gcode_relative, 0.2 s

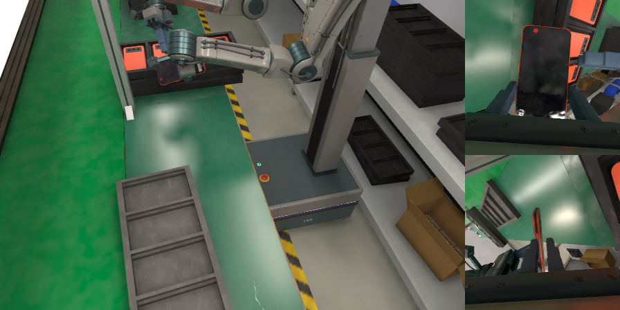R 562 -37 953, -8 72 -68, -46 -64 -62, 12. L 513 46 938, -5 -69 -72, 8 -72 69, 78. Camera 585 988 1553, -16 -65 -74, -97 23 1

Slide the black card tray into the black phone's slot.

T1 G91 G1 X0.3 Y-3.7 Z4.7 A0.3 B-0.5 C0.0 S31.0
T2 G91 G1 X1.0 Y17.4 Z9.2 A0.7 B0.5 C1.5 S67.7
